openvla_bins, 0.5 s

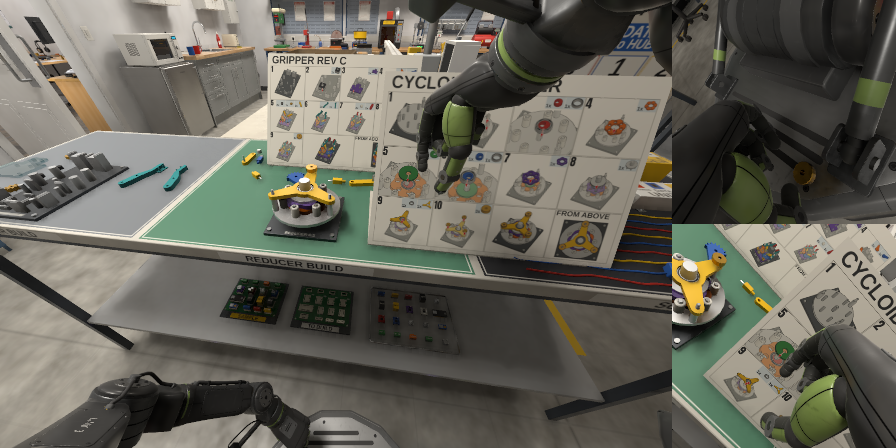R 131 -70 305, 0 75 66, -11 -66 75, 25, tips 15 19 124, 15 75 125, 7 44 74, -10 40 66, -21 39 59. L -119 634 655, 1 75 67, -86 -33 38, 23, tips 17 -20 106, 16 -74 108, 6 -43 74, -10 -40 66, -21 -39 60. Base. Head 0 41. Camera 1201, 0 -75 -66

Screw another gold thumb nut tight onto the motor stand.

128 128 128 128 128 128 66 128 128 128 128 128 128 128 128 128 128 128 128 128 128 128 129 133 131 128 128 128 61 128 128 128 128 128 128 128 128 128 128 128 128 128 128 128 128 128 128 128 128
